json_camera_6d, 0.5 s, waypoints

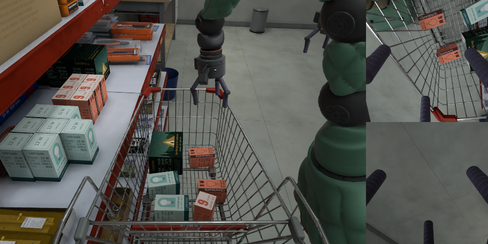R 504 -251 985, -2 80 60, -100 -5 3, 102. L 95 -66 859, 9 86 50, -99 14 -8, 96. Camera 1474, 2 -80 -60
{"right": {"position": [0.504, -0.251, 0.985], "rotation": [-0.055, 0.600, -0.798, -0.998, -0.049, 0.032], "gripper": 0.102}, "left": {"position": [0.095, -0.066, 0.859], "rotation": [0.138, 0.483, -0.865, -0.987, 0.143, -0.078], "gripper": 0.096}}

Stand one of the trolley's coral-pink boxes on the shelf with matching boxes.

{"right": {"position": [0.504, -0.251, 0.984], "rotation": [-0.055, 0.600, -0.798, -0.998, -0.049, 0.032], "gripper": 0.102}, "left": {"position": [0.061, 0.134, 0.897], "rotation": [0.438, 0.267, -0.858, -0.851, 0.432, -0.300], "gripper": 0.096}}
